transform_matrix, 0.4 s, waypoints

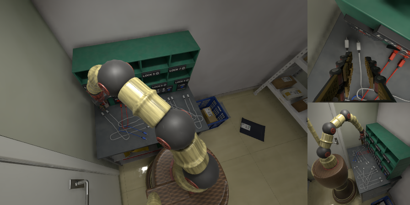R 599 408 932, 13 8 -99, 52 -85 0, 26. Base. Camera 45 181 1824, 48 -13 -87, -26 -97 1
matrix: 0.841 0.525 0.132 0.599 0.519 -0.851 0.079 0.408 0.154 0.002 -0.988 0.932; gripper: 0.026
base: 0.000 0.000 0.000

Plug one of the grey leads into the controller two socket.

matrix: 0.818 0.553 0.159 0.611 0.542 -0.833 0.105 0.415 0.190 0.000 -0.982 0.857
